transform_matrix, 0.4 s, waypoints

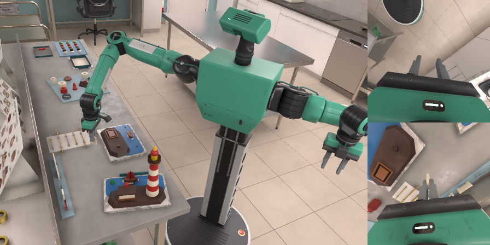R 385 -567 140, 1 0 -100, 95 32 1, 5. L 306 449 411, 0 -2 -100, 1 100 -2, 40. Base. Camera 1270 295 1085, -76 -33 -56, -46 88 10
right matrix: -0.315 0.949 0.007 0.385 0.949 0.315 0.000 -0.567 -0.002 0.007 -1.000 0.140; gripper: 0.005
left matrix: -1.000 0.009 -0.004 0.306 0.010 1.000 -0.019 0.449 0.003 -0.019 -1.000 0.411; gripper: 0.040
base: 0.000 0.000 0.000

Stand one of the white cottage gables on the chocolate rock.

right matrix: -0.692 0.722 0.008 0.272 0.722 0.692 0.008 -0.569 0.000 0.011 -1.000 0.123; gripper: 0.000
left matrix: -1.000 0.009 -0.003 0.306 0.010 1.000 -0.018 0.450 0.003 -0.018 -1.000 0.411
